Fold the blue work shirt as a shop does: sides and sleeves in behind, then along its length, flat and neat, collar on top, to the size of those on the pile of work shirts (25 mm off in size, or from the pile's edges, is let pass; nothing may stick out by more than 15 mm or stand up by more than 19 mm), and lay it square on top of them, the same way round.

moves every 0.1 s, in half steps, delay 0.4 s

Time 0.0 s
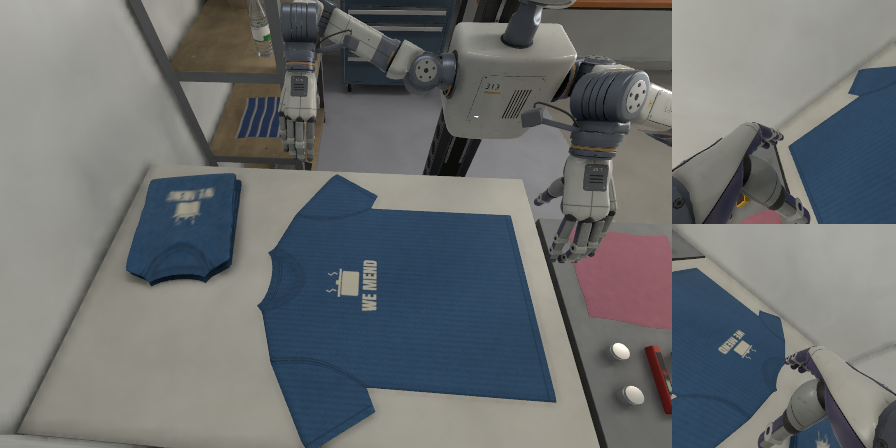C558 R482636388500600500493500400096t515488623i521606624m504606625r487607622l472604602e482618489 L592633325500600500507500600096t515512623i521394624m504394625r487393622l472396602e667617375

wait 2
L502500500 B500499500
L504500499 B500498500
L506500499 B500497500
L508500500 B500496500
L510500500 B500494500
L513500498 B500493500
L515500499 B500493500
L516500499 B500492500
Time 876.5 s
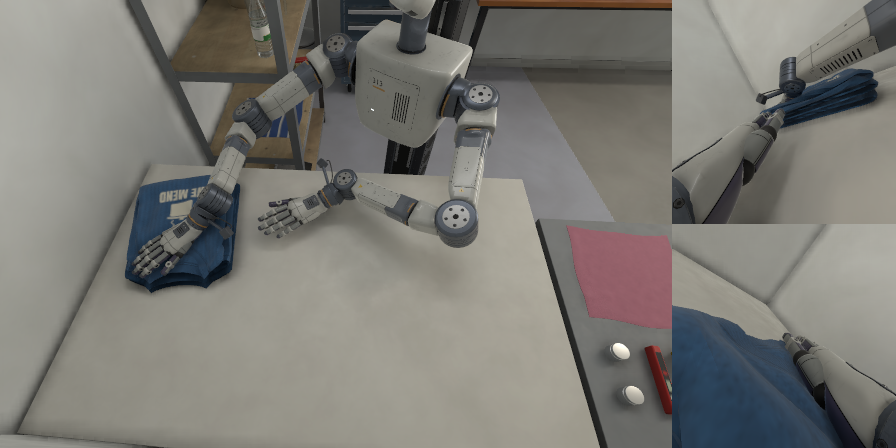C558 R383717349469591473431459440031t556604574i527645595m505654601r482647595l460624584e428682459 L457716383443582490567553551028t556396574i527357597m505350606r482355598l461379588e568675354

Ri500497504l500497504
Rt499500500r501494506
Rm500497504r501494507l501497504
Ri500497504
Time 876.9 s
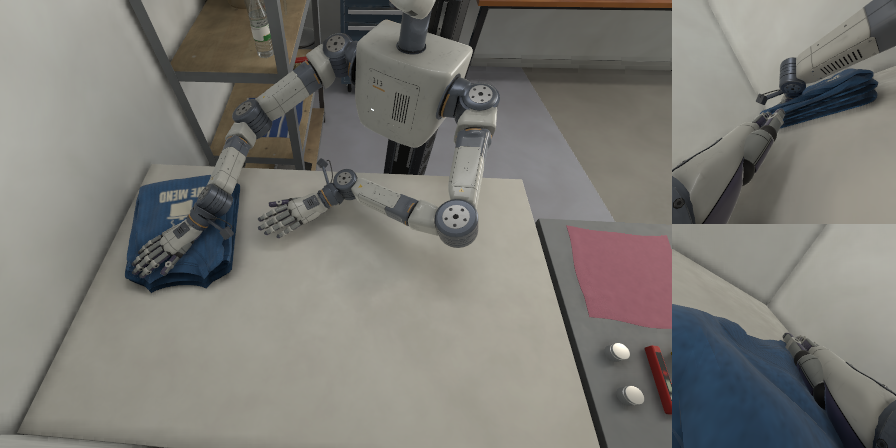C558 R383717349468591473432458440030t556604574i527644596m504654601r482646596l460623584e428682459 L457716383443582490567553551028t556396574i527357597m505350606r482355598l461379588e568675354

Rt500500501
R500520500r501494507
R500508500i500497503
R500492500i500497502r502493507
R500478500t501500500i500497502
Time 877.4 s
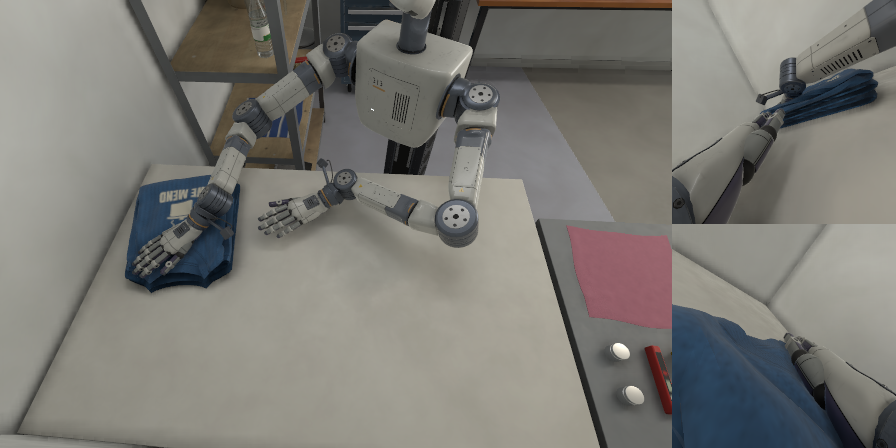C558 R383717349468591473432458440029t555604574i527644597m504654602r482646597l460623585e428682459 L457716383443582490567553551028t556396574i527357597m505350606r482355598l461379588e568675354

R502466500i500499501m500499500r501496504
R502452500503498496500t499500500i500502498m500502498r501498501l500500499
R500446502505498495500r500503497l499502498 Ll500501501
R497440505508494491500i500502498m500502498r499505495l499502497
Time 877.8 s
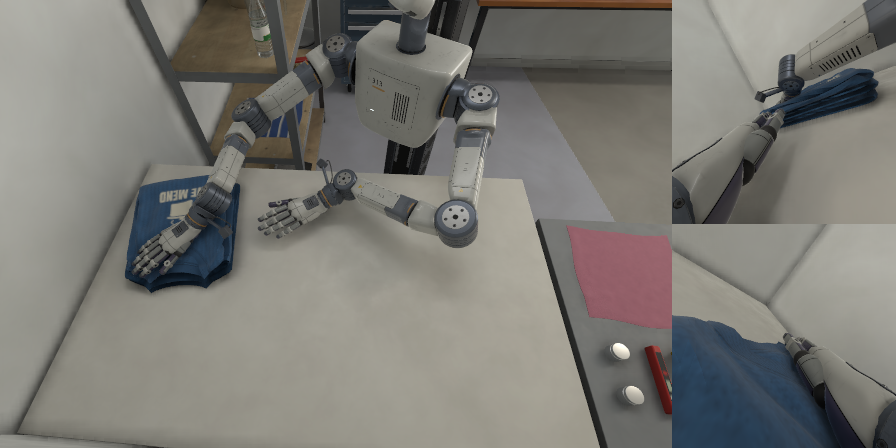C558 R382715349469591474431459440027t555604575i527641599m504651604r483642600l461621587e428681459 L457716383443582490567553551028t556396574i527357597m505350606r482355598l461379588e568675354

R494438509513490488500t501500500 Ll499498497
R490432518515488485500r499502498 Ll499496495
R489428526516486483500l500501500
R486426538516484481500r500501499e486444509
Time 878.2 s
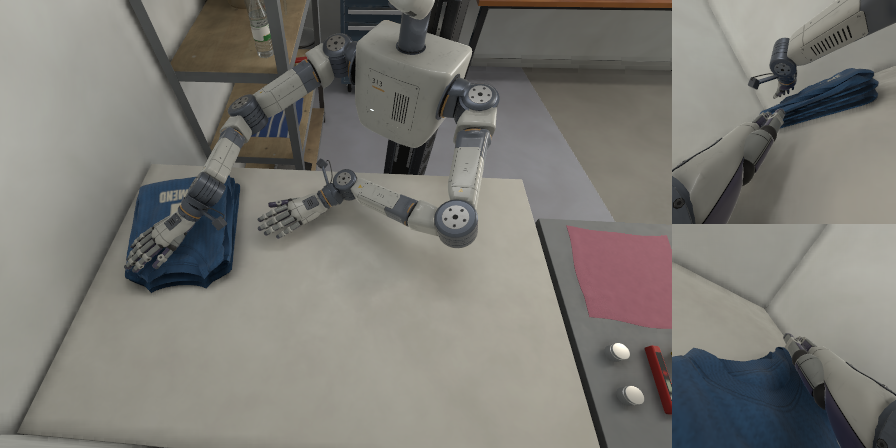C558 R383705349472593476431463438029t555604575i527642598m504653603r484641601l460622586e426677458 L457716383443582490567553551028t556396574i527357597m505350606r482355598l461380589e568675354

R484430550518484481500t501500500
R480432559518486483500
R481438563518486483500t499500500
R478444569517488485500t497501500
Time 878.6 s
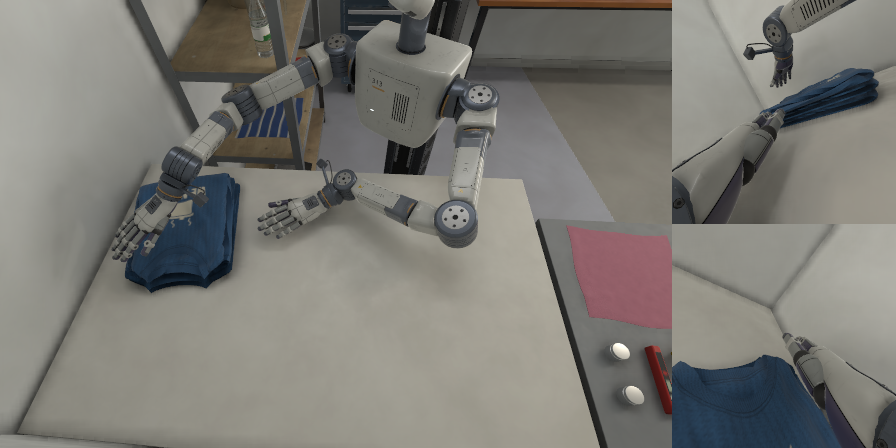C558 R381689355487598486435481427029t556604575i527643597m504654602r482645598l460623585e423664459 L457716383443582490567553551028t556396574i527357597m505350606r482355598l460379588e568675354

R480452567515488487500 Lm500501500
R481460565513490486500t499501500 Lm500497496
R481464563511490488500
R483472556510492490500
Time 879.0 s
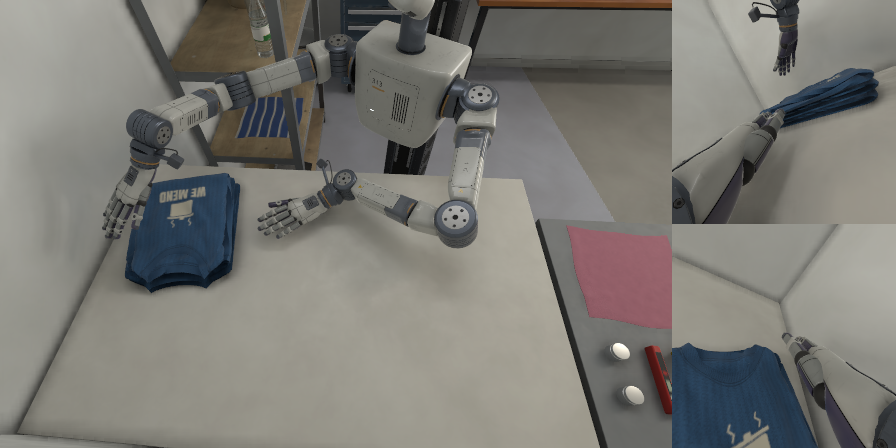C558 R377675369500600498442499419030t556604574i527643597m504654602r483645597l460623585e421655462 L457716383443582490567553551028t556396574i527357597m505350606r482355598l460379588e568675354

R484478550510494492500
R487482542508494491500t501500500 Ll500501501
R490486539507494493500t499500500 Ll500498497
R493492523
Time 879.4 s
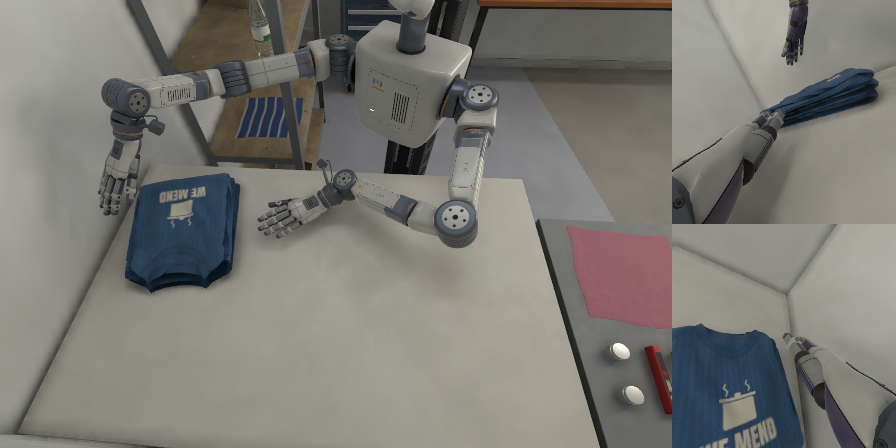C558 R374668382508600506448509415029t556604574i527643597m504654602r483645597l460623585e420650465 L457716383443582490567553551028t556396574i527357597m505350607r482355598l460379588e568675354

hold
R500500500
hold
hold
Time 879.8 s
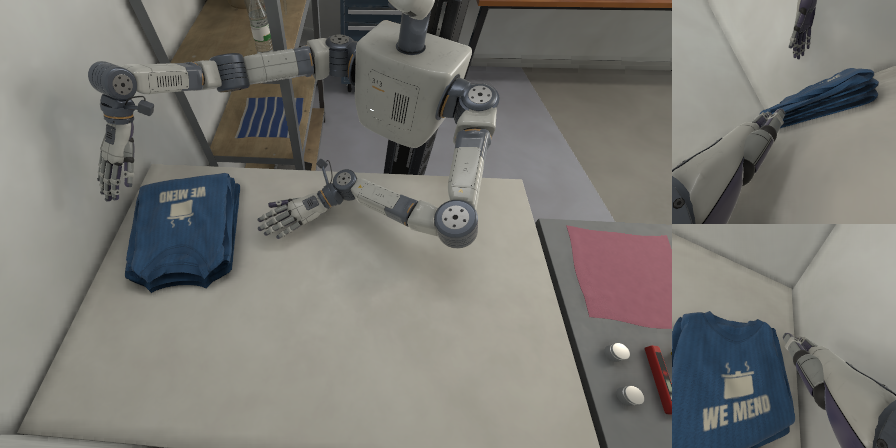C558 R372664391513598512452516414029t555604574i527643597m504654602r483645597l460623585e419646467 L457716383443582490567553551028t556396574i527357597m505350606r482355598l461380589e568675354

L493492503498500498500
L489486504499500494500
L485480505499500494500
L483478505497500493500
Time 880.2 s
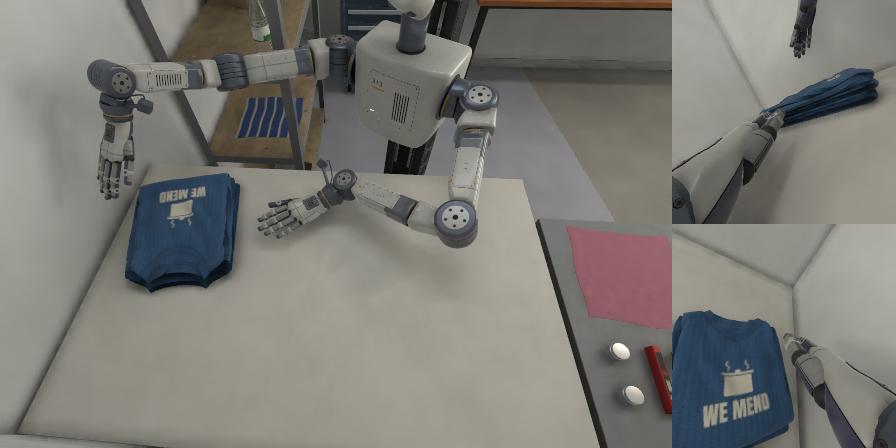C558 R371664391513598512452517414029t555604574i527643597m504654602r483645597l460623585e419646467 L457716383443582490567553551028t556396574i527357597m505350606r482355598l461379588e568675354

L481476504498500491500
L476476505498500489500
L470474508498500489500e462462509
L465476509497502487500e457458512
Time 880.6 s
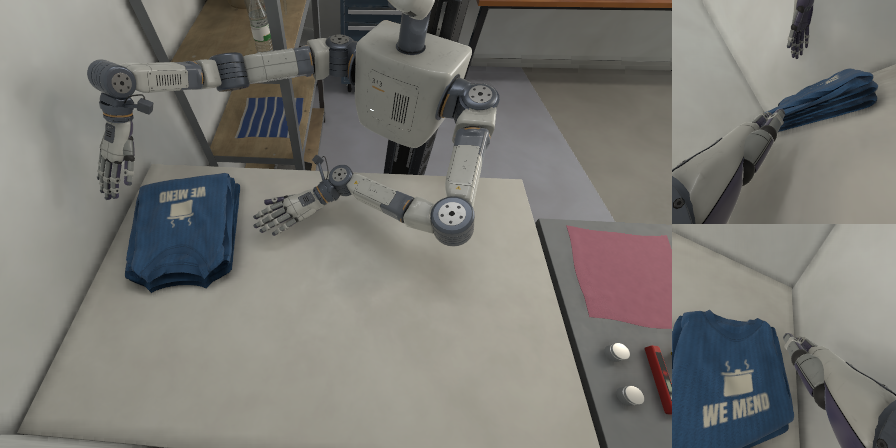C558 R371664391513598512452517414029t555604574i527643597m504654602r483645597l460623585e419646467 L454712384447584489570551551028t556396574i527357597m505350606r482355598l461379588e564671354

L460484508497502487500e456468516
L454492507496502489500e453478521
L447496508496502489500e448480526
L441498508496502489500e447484530
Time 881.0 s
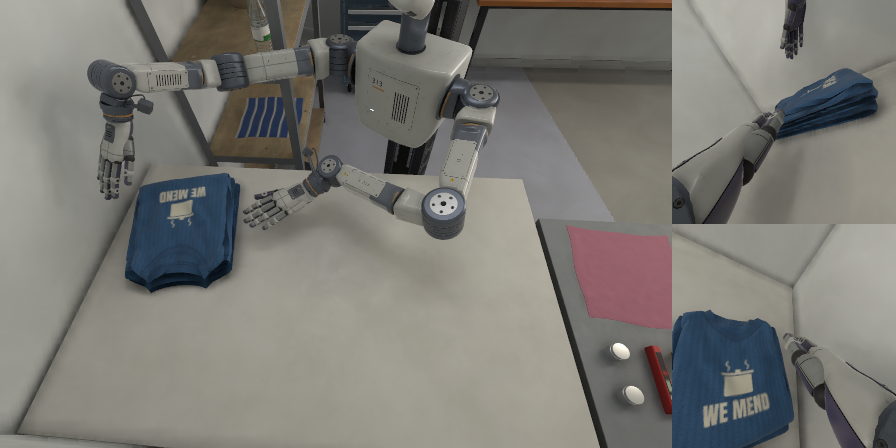C558 R371664391513598512452517414029t555604574i527643597m504654602r483645597l460623585e419646467 L449708385453587488573546550028t556396574i527357597m505350606r482355598l461379588e558665355

L440496506496502491500l500501501e444482534
Re500498500 L443498507496502491500l499498497
L456498505496502491500e464494527
L467496503495504493500e471508523
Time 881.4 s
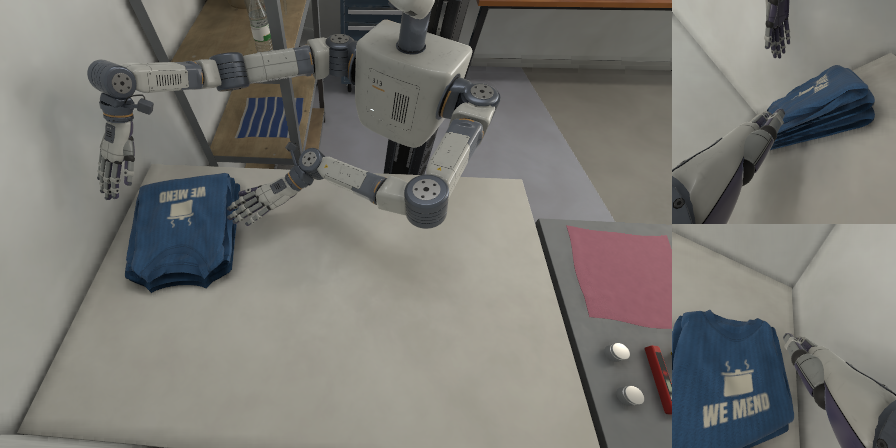C558 R371664391513598512452517414029t555604574i527643597m504654602r483645597l460623585e419646467 L437706387462591486579540547028t556396574i527357597m505350606r482355598l461379588e545659361

L479508502e483524515
L486514499e490530510
L492522500e499538506
L496528499500500500500e501548506
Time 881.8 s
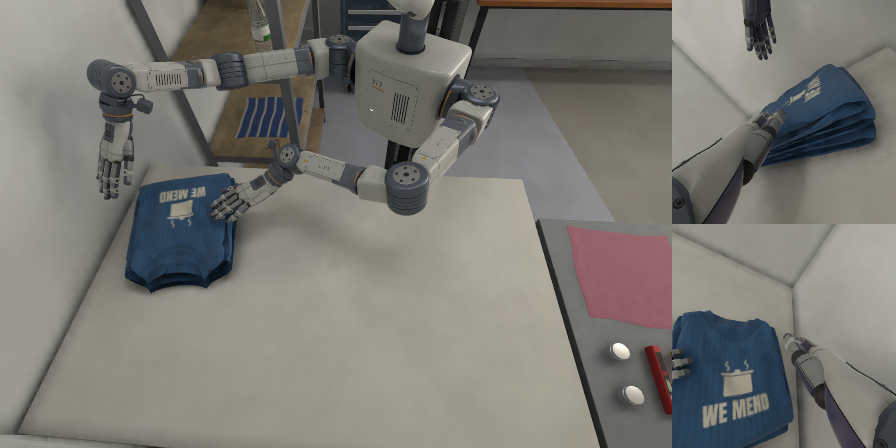C558 R371664391513598512452517414029t555604574i527643597m504654602r483645597l460623585e419646467 L428706388468593484582536545028t556396574i527357597m505350606r482355598l460380588e537656367

L496526497e501544506
L498524500e501534506
L500516500
Lm500500499
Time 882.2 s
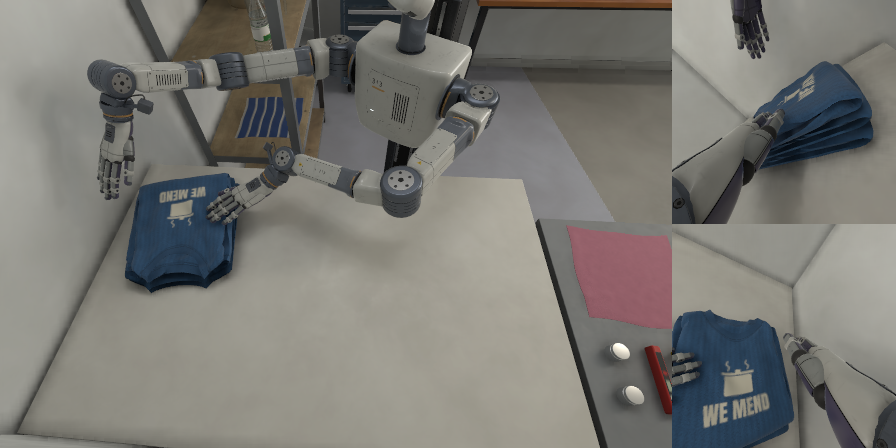C558 R371664391513598512452517414029t555604574i527643597m504654602r483645597l460623585e419646467 L425709388469593483583536544028t556396574i527357597m505350606r482355598l460379588e535662369

Lm500500499
Lm500499498
Lm500499497
Lm499495492
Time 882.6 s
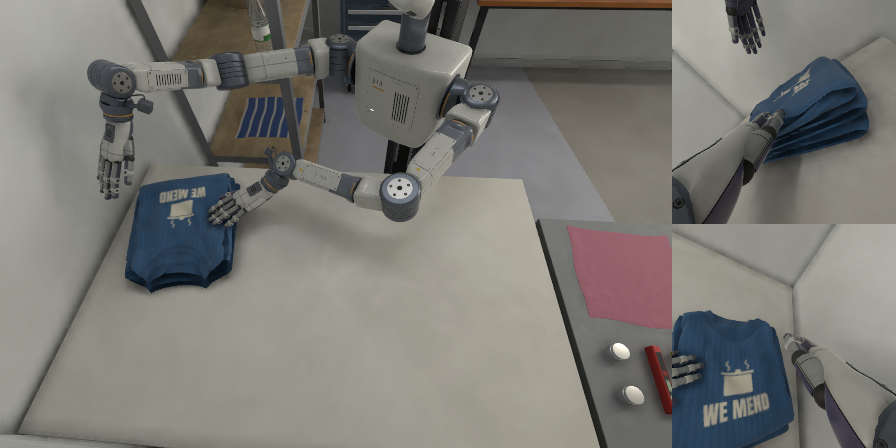C558 R371664391513598512452517414029t555604574i527643597m504654602r483645597l460623585e419646467 L424713388468593483582536544028t556396574i527356596m505349605r482355598l460379588e535669370

L500500500m499498495l500501501
Lm499498494l500498497
L502500500m500497494
L506500501m500499500
L508500502m501501503
L508500502
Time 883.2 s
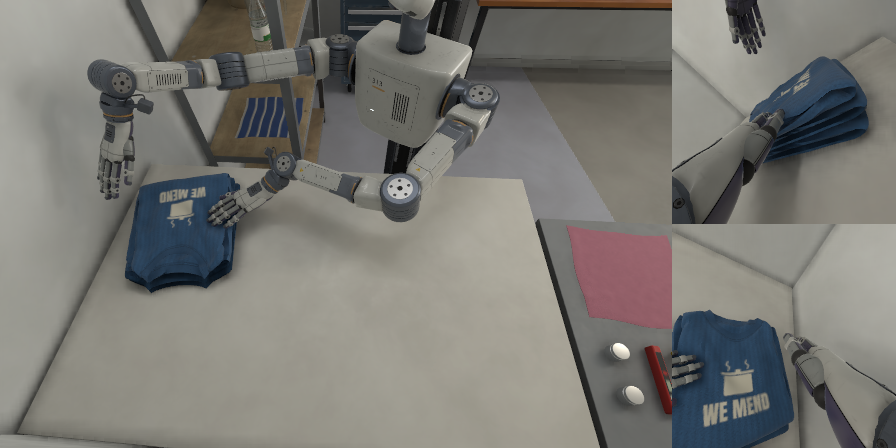C558 R371664391513598512452517414029t555604574i527643597m504654602r483645597l460623585e419646467 L424713388468593483582536544029t556396574i527356596m504347602r482355598l461380589e535669370

L507500504i499501501
hold
L502500500
hold
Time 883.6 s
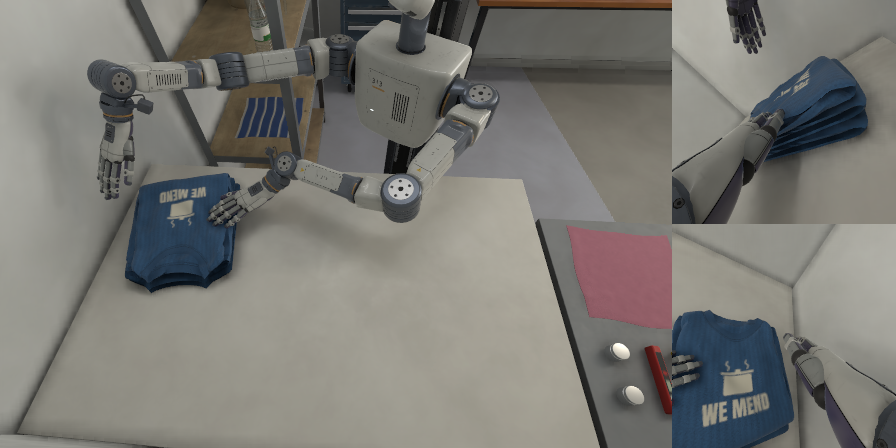C558 R371664391513598512452517414029t555604574i527643597m504654602r483645597l460623585e419646467 L426713388468593483583536544030t556396574i527356596m504346601r482355598l461379588e536669369

Li500500501
hold
L502502500
L504502501i501501501
L506502501
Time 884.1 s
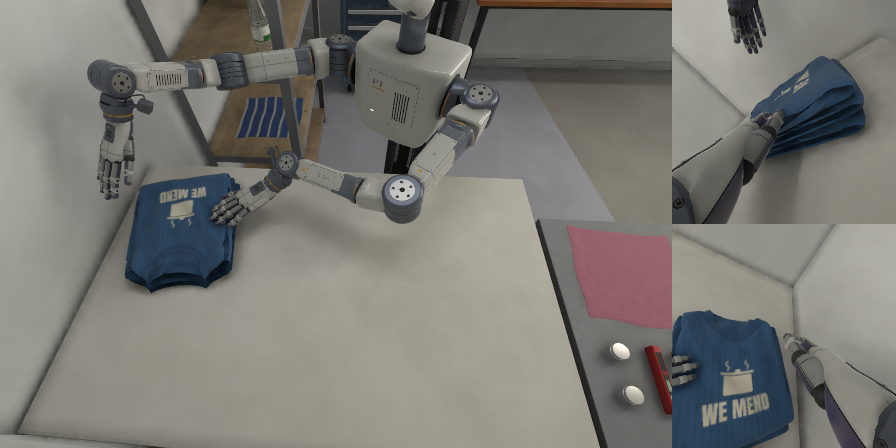C558 R371664391513598512452517414029t555604574i527643597m504654602r483645597l460623585e419646467 L427713388468593483583536544030t556396574i526356596m505347602r482355598l461379588e537669369

L506502501
L506502501
L504500501
Li500501501
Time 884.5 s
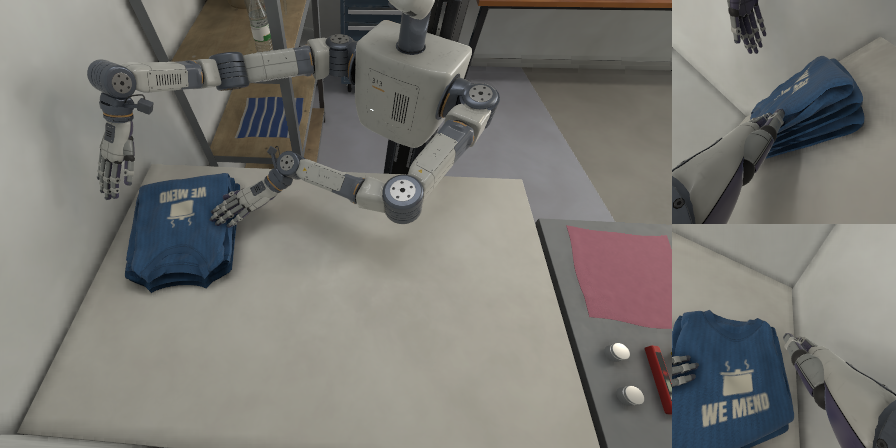C558 R371664391513598512452517414029t555604574i527643597m504654602r483645597l460623585e419646467 L427713388468593483583536544030t556396574i527356597m505347602r482355598l461379588e537670369

hold
hold
L500502500l500501501
L500508500i500501501l499498497
L500514500
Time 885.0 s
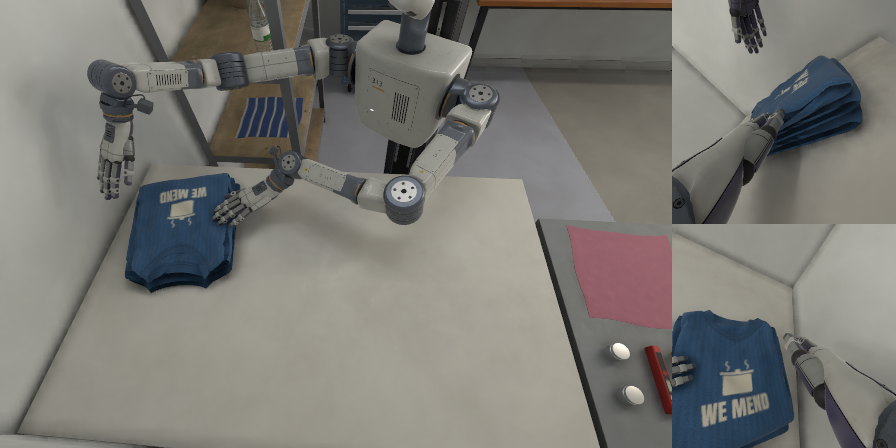C558 R371664391513598512452517414029t555604574i527643597m504654602r483645597l460623585e419646467 L428713389468593483583536544030t556396574i527356597m505347602r482355598l461379588e538670368

L500516500
L500516500i499502501m499500501
Li499503502
Lm499502503
Li500504504m500502502
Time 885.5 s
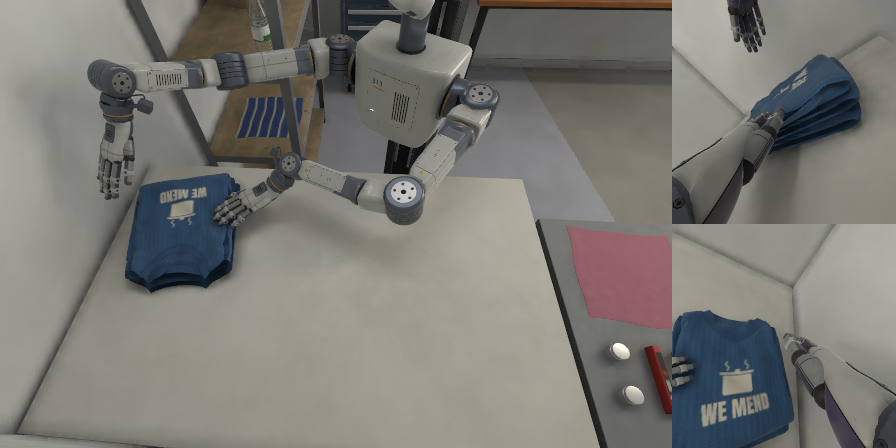C558 R371664391513598512452517414029t555604574i527643597m504654602r483645597l460623585e419646467 L428714389468593483582536544030t556396574i527356596m505346601r482355597l460380588e538671368

L500510500i500504505
L500512500i500505506m500503503r501502503
L502512500r501503503l500498497
L502512500i501504506m500504504
